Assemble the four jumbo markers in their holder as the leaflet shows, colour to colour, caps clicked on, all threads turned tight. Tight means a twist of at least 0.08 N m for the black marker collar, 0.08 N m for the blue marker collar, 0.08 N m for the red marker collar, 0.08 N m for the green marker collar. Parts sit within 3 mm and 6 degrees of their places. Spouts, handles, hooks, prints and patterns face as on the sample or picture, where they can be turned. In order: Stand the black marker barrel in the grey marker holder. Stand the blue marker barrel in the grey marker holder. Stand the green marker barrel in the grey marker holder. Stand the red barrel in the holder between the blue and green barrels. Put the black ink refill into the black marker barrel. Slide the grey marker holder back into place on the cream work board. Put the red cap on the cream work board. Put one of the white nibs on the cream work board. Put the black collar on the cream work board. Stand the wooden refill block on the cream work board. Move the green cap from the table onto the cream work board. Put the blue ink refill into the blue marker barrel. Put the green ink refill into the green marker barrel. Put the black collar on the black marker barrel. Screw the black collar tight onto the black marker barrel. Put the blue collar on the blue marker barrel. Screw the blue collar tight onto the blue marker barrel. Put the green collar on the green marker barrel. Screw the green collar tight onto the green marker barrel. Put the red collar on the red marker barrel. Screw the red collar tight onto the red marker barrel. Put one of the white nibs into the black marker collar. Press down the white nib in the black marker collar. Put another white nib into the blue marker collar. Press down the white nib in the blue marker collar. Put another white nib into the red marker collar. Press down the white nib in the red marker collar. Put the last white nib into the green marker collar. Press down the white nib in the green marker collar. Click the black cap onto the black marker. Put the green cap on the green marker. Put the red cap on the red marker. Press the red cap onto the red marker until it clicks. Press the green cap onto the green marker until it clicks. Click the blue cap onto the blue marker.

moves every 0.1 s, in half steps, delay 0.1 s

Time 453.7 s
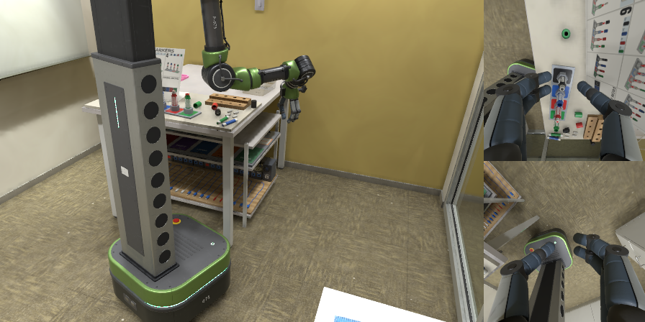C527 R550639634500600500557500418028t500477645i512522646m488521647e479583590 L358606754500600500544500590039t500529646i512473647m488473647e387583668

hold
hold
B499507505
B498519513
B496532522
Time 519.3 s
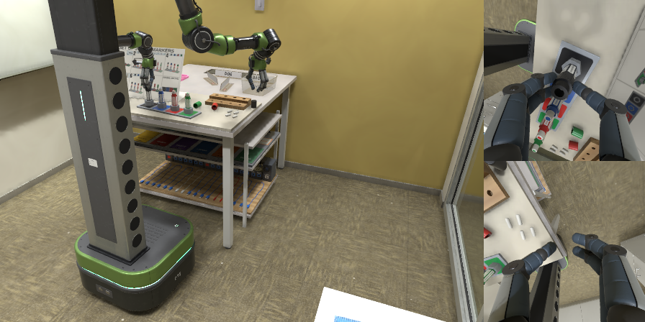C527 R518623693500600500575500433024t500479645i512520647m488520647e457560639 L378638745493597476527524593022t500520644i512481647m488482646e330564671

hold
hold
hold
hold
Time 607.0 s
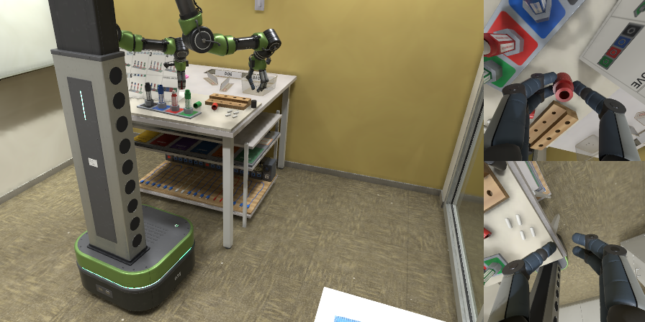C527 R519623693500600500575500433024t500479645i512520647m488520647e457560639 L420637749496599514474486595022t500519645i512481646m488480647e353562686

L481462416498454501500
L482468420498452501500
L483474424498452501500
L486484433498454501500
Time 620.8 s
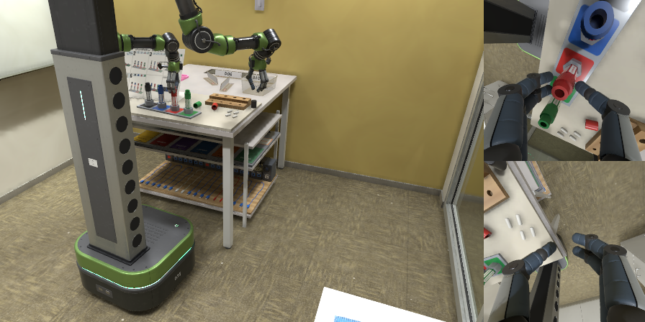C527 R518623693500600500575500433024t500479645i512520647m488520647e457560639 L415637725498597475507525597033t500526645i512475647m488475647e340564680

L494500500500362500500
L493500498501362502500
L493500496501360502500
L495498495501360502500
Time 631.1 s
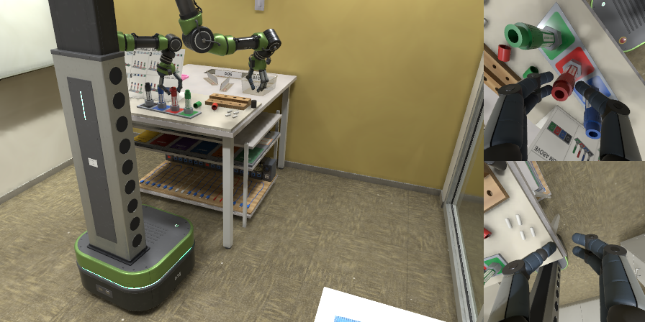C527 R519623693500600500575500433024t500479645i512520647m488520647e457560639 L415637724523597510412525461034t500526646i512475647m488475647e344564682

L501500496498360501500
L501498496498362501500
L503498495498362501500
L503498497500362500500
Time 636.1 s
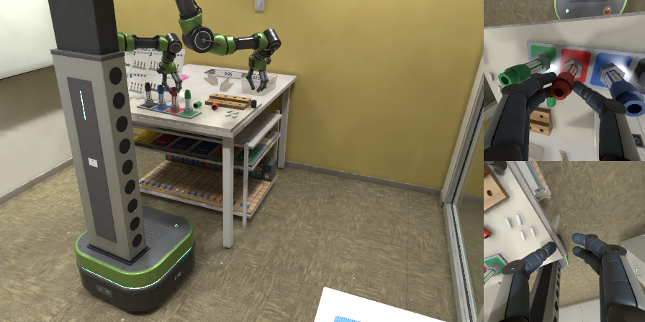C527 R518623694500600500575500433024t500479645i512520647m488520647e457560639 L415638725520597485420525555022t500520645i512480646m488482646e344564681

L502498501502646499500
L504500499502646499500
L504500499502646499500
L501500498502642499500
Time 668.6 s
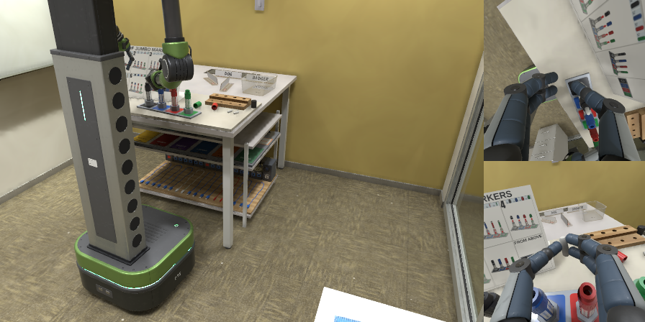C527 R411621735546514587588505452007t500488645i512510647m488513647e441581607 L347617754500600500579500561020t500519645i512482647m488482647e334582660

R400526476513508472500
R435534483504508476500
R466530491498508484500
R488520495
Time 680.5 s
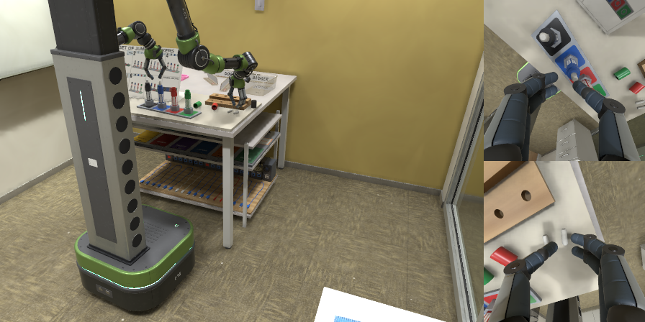C527 R495653722500600500572500431020t500481645i512518647m488518647e451579647 L392621733500600500594500534021t500520646i512482647m488482647e321581661

Lt500499499
R499510498
R499530498
R499546498 L498498499
R499552498
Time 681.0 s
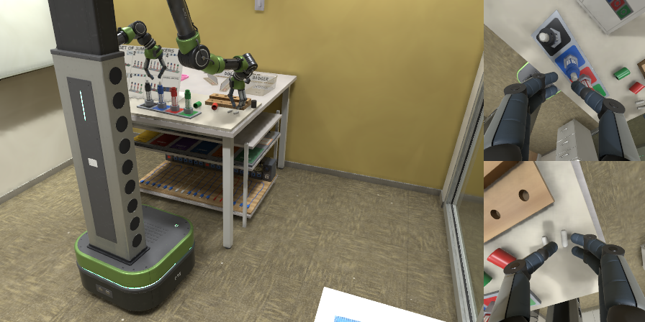C527 R495656722500600500572500431020t500481645i512518647m488518647e452579647 L392621733500600500594500534020t500519645i512482647m488482647e322581661

R499542498
R499524498
R499510498
hold
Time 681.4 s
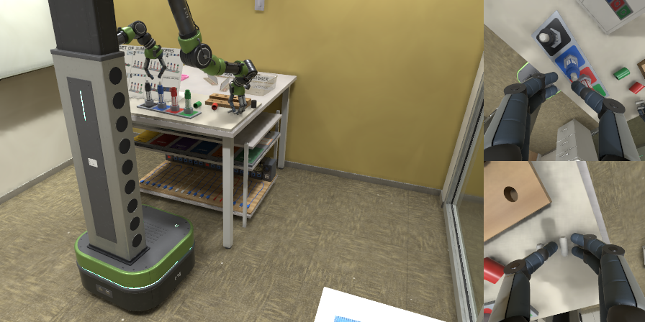C527 R495662722500600500572500430020t500481645i512518647m488518647e453578649 L392621733500600500594500534020t500519645i512482647m488482647e322581661

hold
hold
Rt500504500i500496500m500496500 L492482502
Rt500505500i500495500m500495500 L482466509
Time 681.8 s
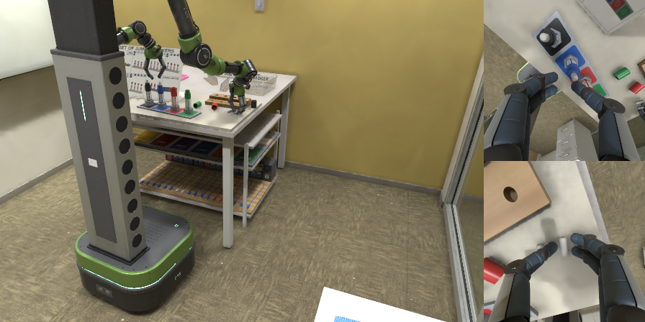C527 R495662722500600500572500430020t500481645i512518647m488518647e453578649 L392621733500600500594500534020t500519645i512482647m488482647e322581661

L451462524
Rt500505500i500494500m500494500 L418474541
Rt500505500i500495500m500494500 L394490552
Rt500505500i500495500 L387502556
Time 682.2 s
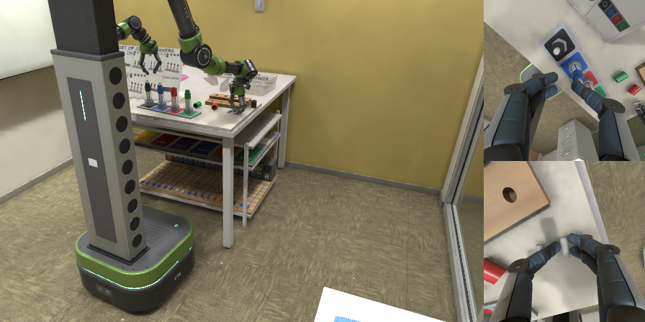C527 R496662722500600500572500430010t500487645i512512647m488515647e453578649 L383616737500600500594500534020t500519645i512482647m488482647e323581660

Rt500499500i500499499m500493499 L401506548
Rt500502499i500497499m500496499 L423506538
Rt500506497i500495497m500494497 L453504523
R496500499i500495498m500496498
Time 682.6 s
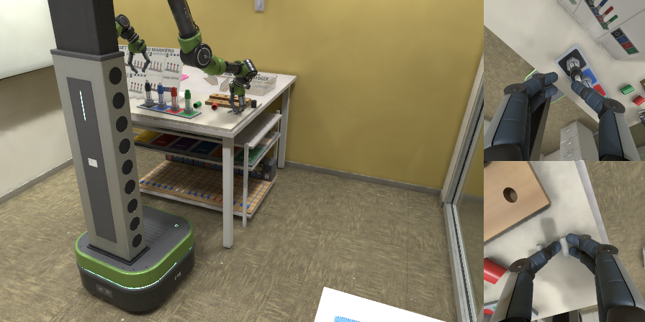C527 R496662722500600500572500431008t500487646i512511647m488513647e453578649 L368617745500600500594500534020t500519645i512482647m488482647e328582659

R496486499
R497470497504500499500
R497460497514500498500
R493458498526500495500
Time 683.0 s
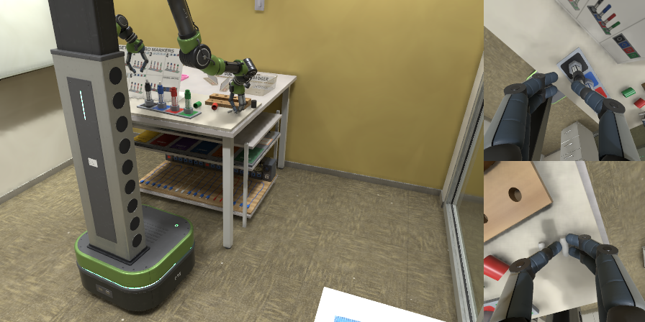C527 R495660722500600501572501431007t500488645i512511646m488513647e453578648 L366617747500600500594500534020t500519645i512482647m488482647e329582659

R485458500535500492500
R476456504540498489500
R464454512544498486500
R453452517545496483500
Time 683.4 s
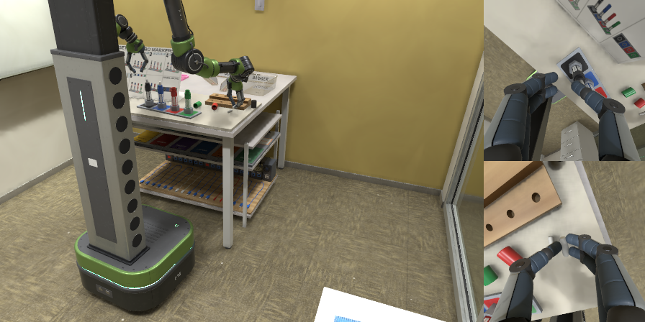C527 R493653723505598520573510432007t500488645i512511646m488513647e446581640 L366617746500600500594500534020t500519645i512482647m488482647e329582659

R442452522545496481500
R433454527544494480500
R421454530542494478500
R411454531541494476500
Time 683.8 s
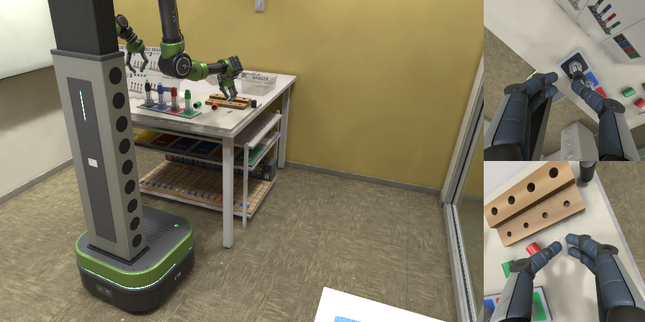C527 R484645728515589544576518438007t500488645i512511646m488513647e435583629 L366617747500600500594500534020t500519645i512482647m488482647e329582659

R405454530540494472500
R400456528540496470500
R395456525538496471500
R389458520537496469500
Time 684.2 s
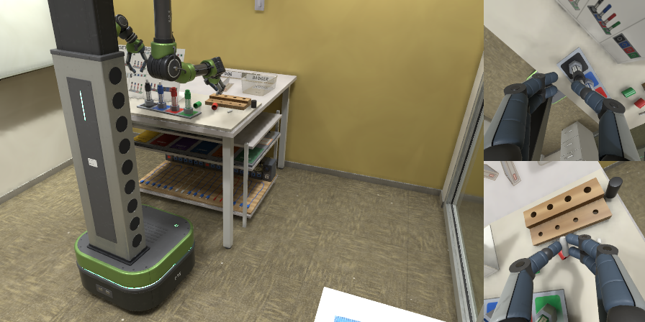C527 R469637734526574562581519444007t500488645i512511646m488513647e427583617 L366617747500600500594500534020t500519645i512482647m488482647e329582659

R390458514535498468500
R388460508534498466500
R390460501534500466500
R393460494534502466500
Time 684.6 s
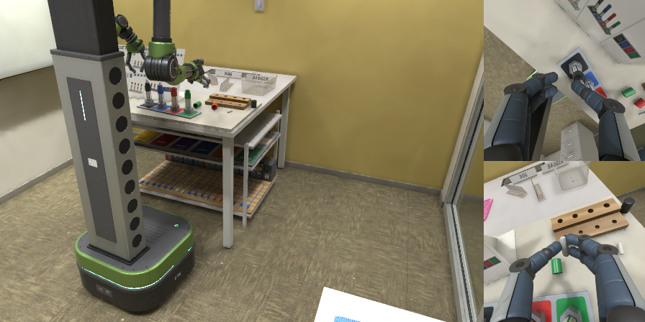C527 R451630737538555575584513448007t500488645i512511646m488513647e427581605 L366617747500600500594500534020t500519645i512482647m488482647e329582659

R394462485532504464500
R394466477532506464500
R393472465532506464500
R394482454532506464500
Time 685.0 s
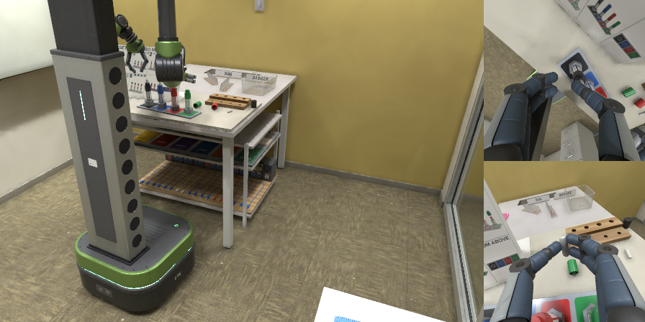C527 R434624735549532581585505448007t500488645i512511646m488513647e435580600 L366617746500600500594500534020t500519645i512482647m488482647e329582659

R401496442528504465500
R412512435526502466500
R434522439521500471500
R455524450517498479500
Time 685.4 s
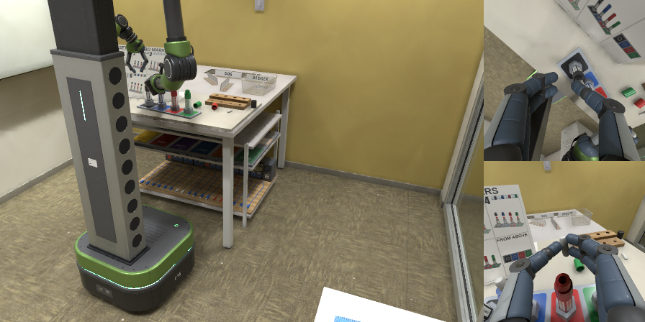C527 R418624727554509583584496446007t500488645i512511646m488513647e444580605 L366617747500600500594500534020t500519645i512482647m488482647e329582659

R477518469509498487500
R489510484
hold
hold
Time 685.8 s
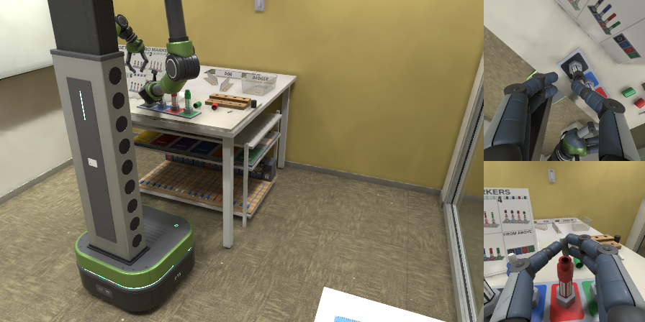C527 R414627722554500584584492446007t500488645i512511646m488513647e445581608 L366617746500600500594500534020t500519645i512482647m488482647e329582659

hold
R499502498506500507500
R499504498512500515500
R499504498518500520500
R501504498518500522500
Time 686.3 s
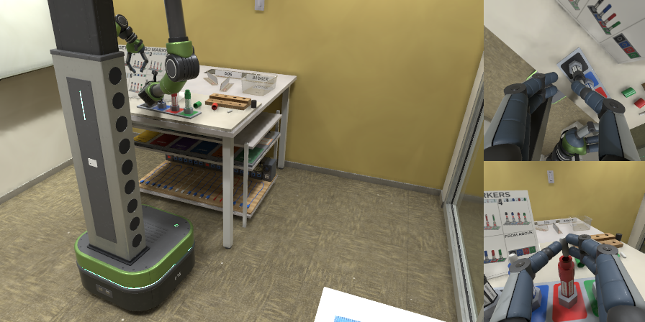C527 R414627722554500584584498446007t500488645i512511646m488513647e445581609 L366617746500600500594500534020t500519645i512482647m488482647e329582659

R501506498512500515500
R501506498
R500506500
R500506500
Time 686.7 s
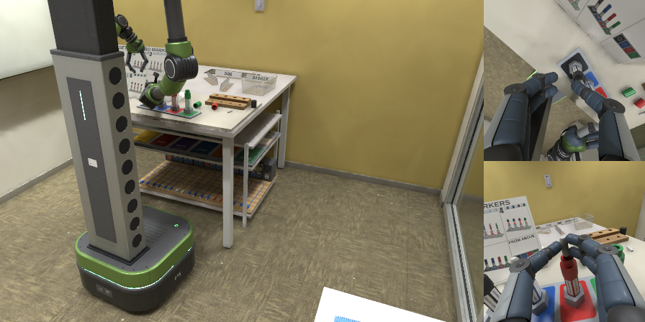C527 R414628722554498584584509446007t500488645i512511646m488513647e444582611 L366617747500600500594500534020t500519645i512482647m488482647e329582659

R499506498
R499506498
R499506498
hold
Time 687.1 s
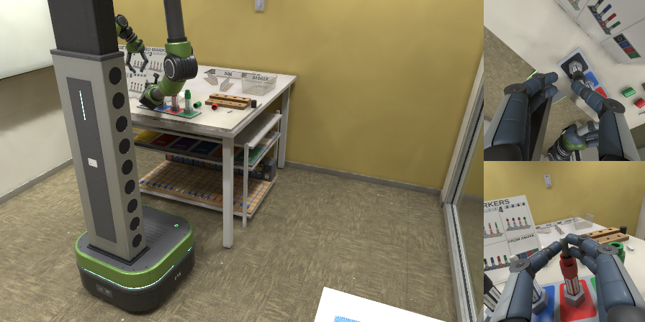C527 R414629722554498584584509446007t500488645i512511646m488513647e443582611 L366617747500600500594500534020t500519645i512482647m488482647e329582659

hold
Rt500505498i500497499m500498499
hold
Rt500506498i500496499m500497499
Rm500496499
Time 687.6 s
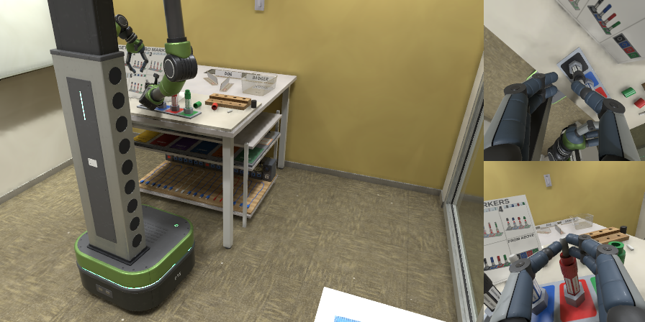C527 R414629722554498584584509446007t500488645i512511647m488513647e443582612 L366617746500600500594500534020t500519645i512482647m488482647e329582659

hold
Rt500503499i500497499m500498499
Rt500499500i500499500m500500499
Rt500498500i500501500m500502500
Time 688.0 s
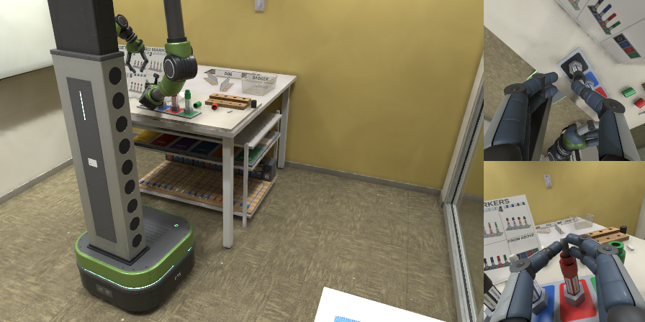C527 R414629722554498584584509446007t500488645i512511647m488514647e443582612 L366617746500600500594500534020t500519645i512482647m488482647e329582659

Rt500497500i500503500m500503500
Rt500496500i500504500m500504501
Rt500493500i500508500m500507500
Rm500508500
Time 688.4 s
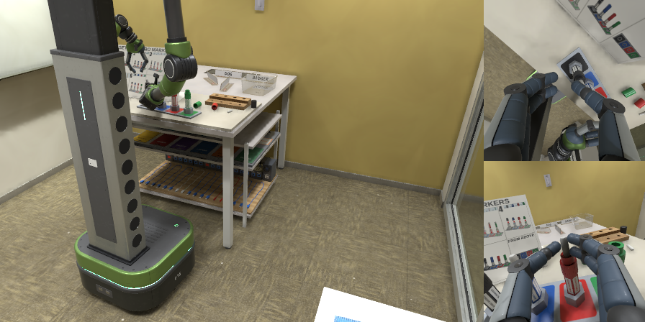C527 R414629722554498584584509446012t500485645i512513647m488515647e443582612 L366617746500600500594500534020t500519645i512482647m488482647e329582659

Rm500507500
Rm500501500
Rm500498500
hold
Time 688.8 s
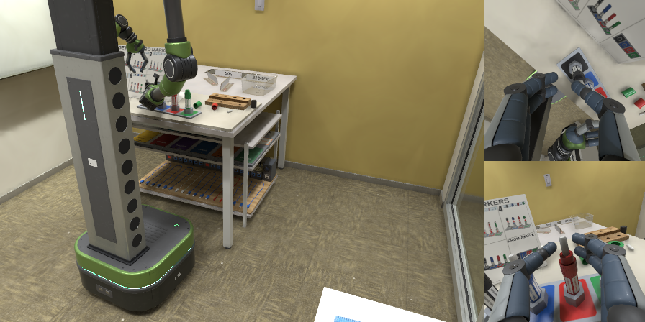C527 R414630722554498584584509446025t500480645i512520647m488523647e443582612 L366617747500600500594500534020t500519645i512482647m488482647e329582659

hold
R499498498
R499498496
R496494493
R492490488
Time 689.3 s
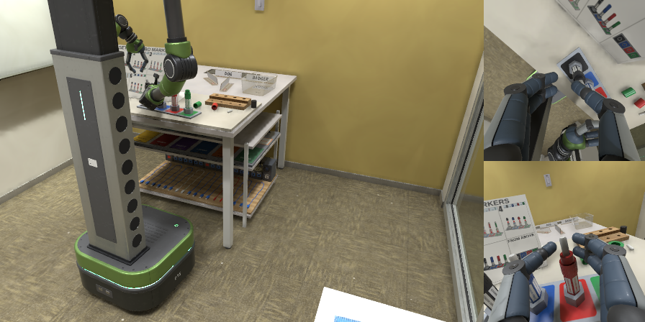C527 R414629722554498584584509446024t500479645i512520647m488520647e443582612 L366617747500600500594500534020t500519645i512482647m488482647e329582659

R489480482
R488470480
R489468482
hold
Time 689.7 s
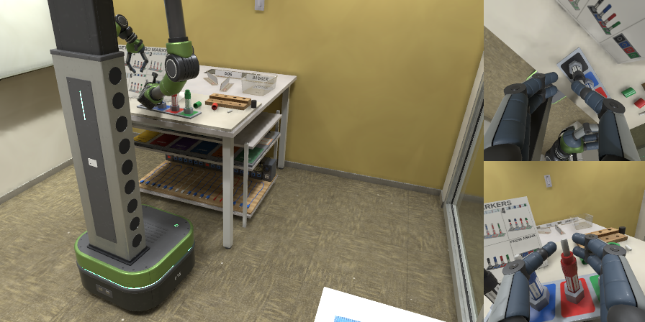C527 R412627720554498584584509446024t500479645i512520647m488520647e445581610 L366617747500600500594500534020t500519645i512482647m488482647e329582659

hold
hold
R499498498
hold
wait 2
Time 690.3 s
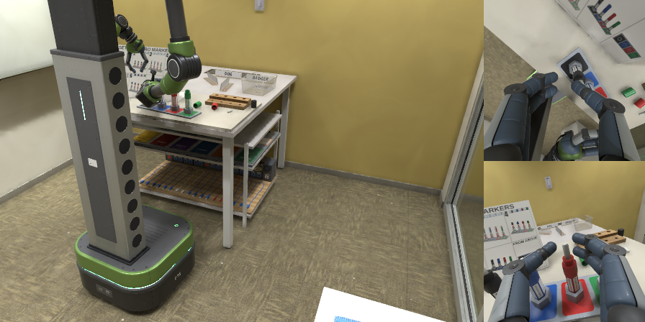C527 R411624718554498584584509446024t500479645i512520647m488520647e447581610 L366617747500600500594500534020t500519645i512482647m488482647e329582659

R518480503505506503500t500502500i500497499m500499500
R536458509508512508500t500505498i500495498m500496499
R561434512511520511500t500501500i500498500m500499500
R580422511512524513500t500504499i500496499m500496499
R600420508510526514500t500498501i500501501m500500501
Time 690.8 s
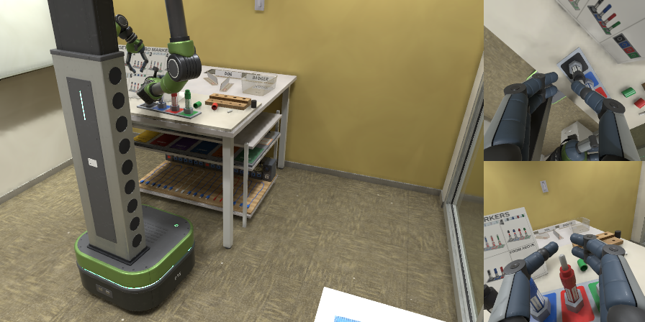C527 R416619719559497581580513442018t500482644i512517646m488518646e447580608 L366617747500600500594500534020t500519645i512482647m488482647e329582659

R612428507504526513500
R619450503492522517500t500498501
R618474501481516520500 L503498497500502500500
R598502500473504522500 L520498488
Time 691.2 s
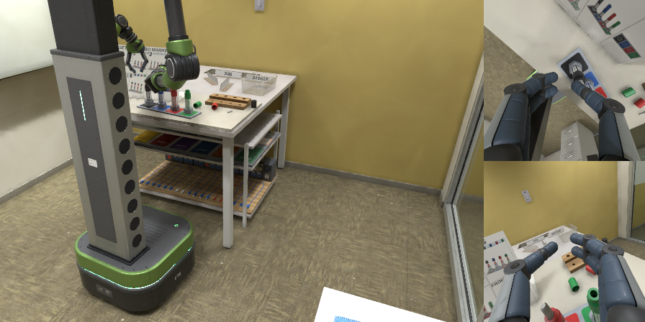C527 R434607721570501572570521432020t500481645i512517647m488518647e446578599 L366617746500600500594500534020t500519645i512482647m488482647e329582659

R573524501470494525500 L542496478500506500500
R543538505471484529500 L573492463500508500500
R523542508472480533500 L599490452500510500500
R511540511475476536500 L618486445499512498500
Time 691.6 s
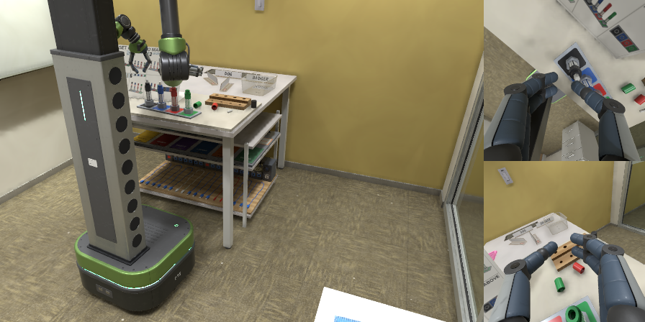C527 R448610721568522570568519429020t500481646i512518647m488518647e440576589 L372617744499600500595501531020t500519645i512482647m488482647e328582659

R505536517477476535500 L627486440499514498500
R506532521479476537500 L632486439499514498500
R513532523477476535500 L632490437499514498500
R525534524473480537500 L629496440499516498500
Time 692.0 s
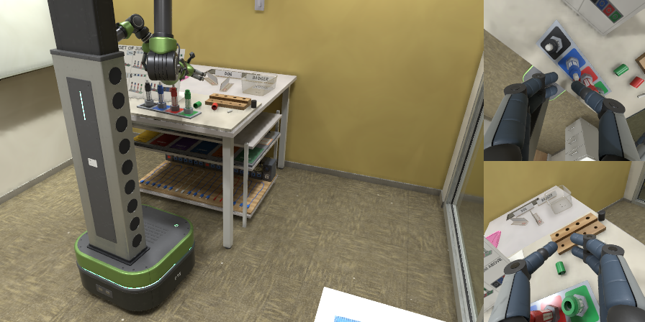C527 R449617724552544574572524435020t500481646i512518647m488518647e431576588 L392615734499600500597501524020t500519645i512482647m488482647e325582664

R539538522468484534500 L619506442499516498500
R557544518463490531500 L588524457499514498500
R570552512460494528500 L555536473499510498500
R580556505456498522500 L525532487499506498500
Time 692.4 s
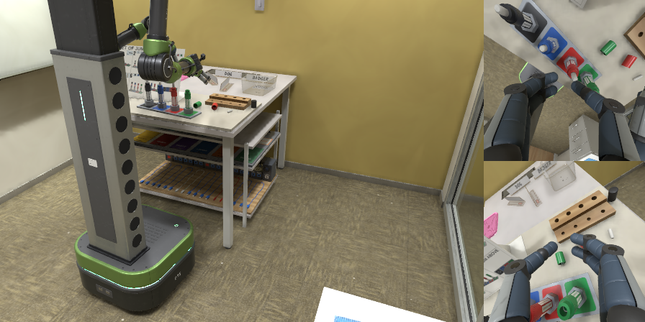C527 R454624728534564569573529438020t500481646i512518647m488518647e423579597 L411615725499600500599501516020t500519645i512482647m488482647e328583672

R585558501456500520500
R586560497453502517500 L501506498
R586560495453502517500
R581560494452500515500
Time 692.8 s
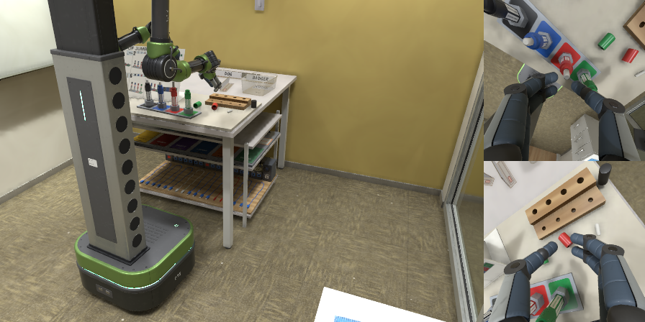C527 R468634728524582552570523432020t500481646i512518647m488518647e424582612 L414620723500600500599500513020t500519645i512482647m488482647e328583672

R578558495452500515500
R567554496452496515500
R558550499454492515500
R544542500457488516500
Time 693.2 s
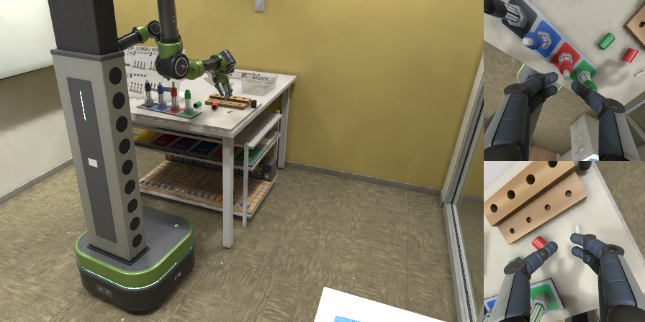C527 R480644727515595528569511428020t500481646i512518647m488518647e434583629 L414620723500600500599500513020t500519645i512482647m488482647e328583672

R532536502461486517500
R519528503467486515500
R509520504475486513500
R503512503
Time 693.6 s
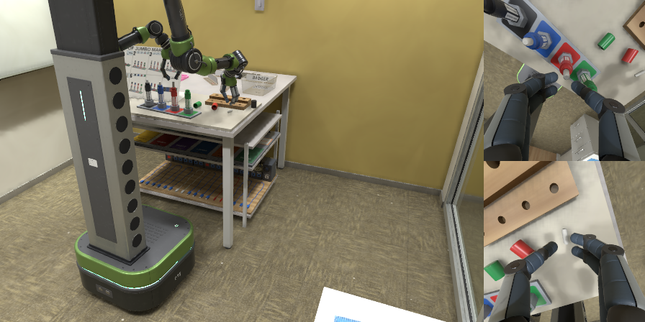C527 R487651726504600507573502432020t500481646i512518647m488518647e445581643 L414620723500600500599500513020t500519645i512482647m488482647e328583672

hold
hold
hold
R499498498500500500500
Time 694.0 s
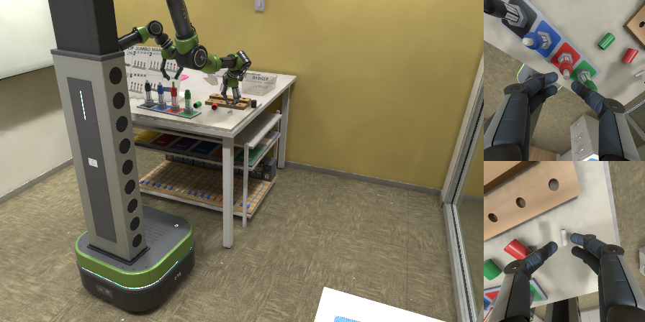C527 R487653727500600500576500435020t500481646i512518647m488518647e449579648 L414620723500600500599500513020t500519645i512482647m488482647e328583672

hold
L492502500
L478510502
L471514502
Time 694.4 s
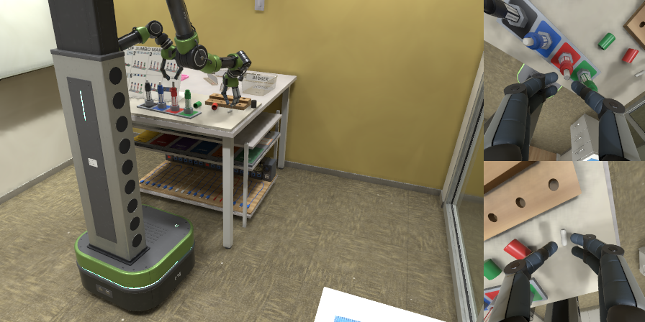C527 R487653727500600500576500435020t500481646i512518647m488518647e449579648 L414620723500600500599500513020t500519645i512482647m488482647e328583672

L477516500
L487516499
L494514500
L498516501
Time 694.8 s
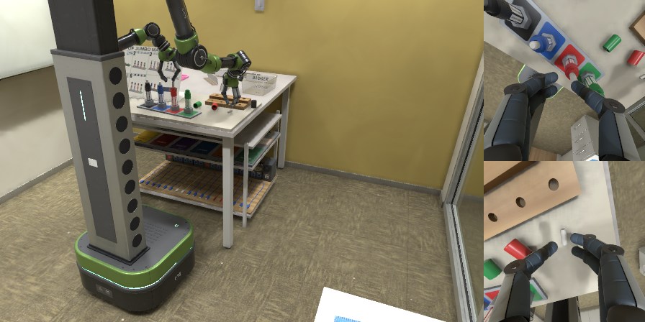C527 R487653726500600500576500435020t500481646i512518647m488518647e449579648 L411622724500600500599500513020t500519645i512482647m488482647e326583670

L498518499
L495524497
L493530496
L490536494
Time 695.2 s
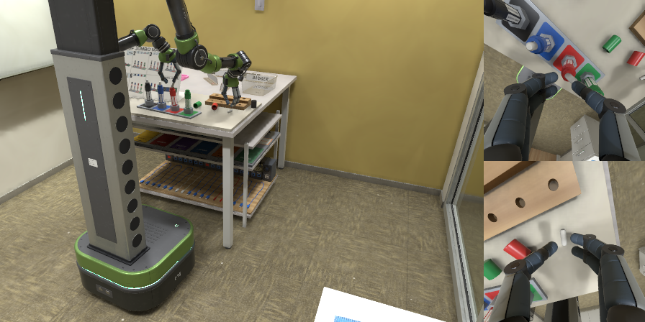C527 R487653726500600500576500435020t500481646i512518647m488518647e449579648 L411624724501600501599499513020t500519645i512482647m488482647e325583669

L488542495t500500501
L486544495
L484544496t500501503
L484538494
